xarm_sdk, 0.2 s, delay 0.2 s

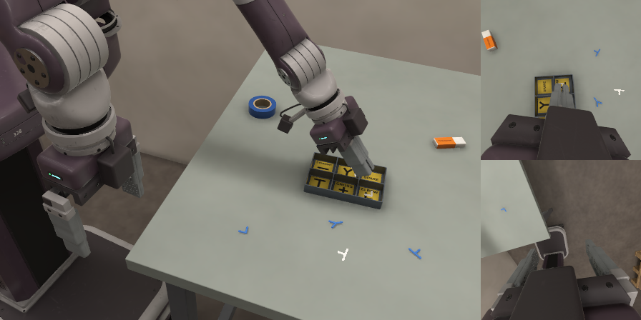R 412 -189 198, 0 0 -100, 0 -100 0, 94. L 650 188 63, 60 5 -80, -6 -99 -10, 3. Camera 719 -446 632, -32 66 -68, 89 45 1
right.set_servo_cartesian([411.8, -189.2, 197.7, -180.0, 0.2, 0.0])
right.set_gripper_position(850)
left.set_servo_cartesian([649.6, 187.5, 62.5, -172.6, -36.4, -7.6])
left.set_gripper_position(25)

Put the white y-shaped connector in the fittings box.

right.set_servo_cartesian([411.4, -189.3, 197.9, -180.0, 0.0, 0.0])
left.set_servo_cartesian([625.0, 217.6, 54.3, -172.4, -42.5, 4.4])
left.set_gripper_position(0)
